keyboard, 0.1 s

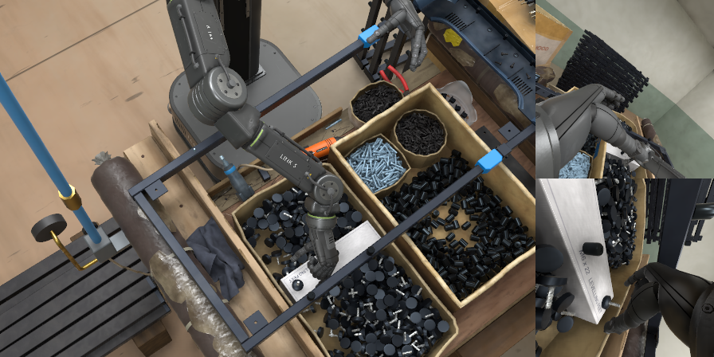R 135 1476 397, -54 71 -46, 65 0 -76, 48, tips 13 -3 105, 13 78 106, 5 37 63, -8 34 56, -18 32 50. L 287 1170 770, -54 16 -83, -83 2 55, 81, tips 13 10 103, 18 -89 104, 3 -89 105, -11 -90 102, -24 -88 86. Camera 1590, 3 92 39, 100 -3 0

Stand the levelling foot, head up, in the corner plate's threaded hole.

R> a3 f6 s3 x14 thumb 0 3 0 index 0 -3 0
